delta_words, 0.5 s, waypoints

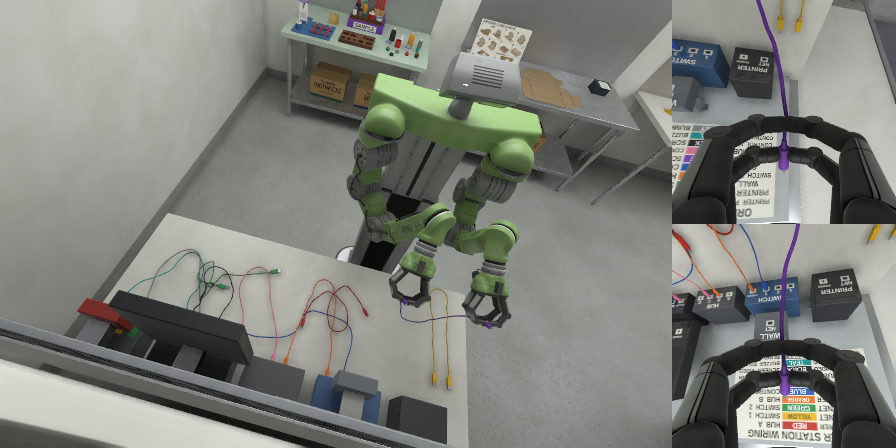R 301 799 317, -28 64 -71, 93 0 -36, 0, tips 19 -6 130, 18 5 130, -18 11 129, -18 -10 129. L 523 799 264, -8 64 -76, 99 0 -10, 0, tips 19 5 129, 18 -4 129, -18 -10 129, -18 11 129. Base. Camera 1124, 11 81 58, 99 -14 0

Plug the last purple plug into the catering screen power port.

R left 1t500523480i500468468m500468473r500531473 L up 1 open 1t500479481i500531470m500531473r500468472 B500501500
